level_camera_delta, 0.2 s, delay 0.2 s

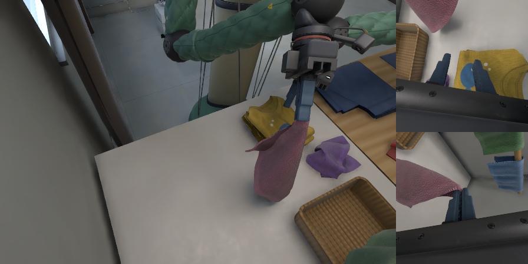R 204 336 267, -8 63 -78, -7 -78 -62, 2. L 296 516 441, -31 78 -54, -38 42 83, 40. Base. Camera 716, 2 83 56, 100 -2 0

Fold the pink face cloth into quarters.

R522526504509518499498 L500500500 B500500500
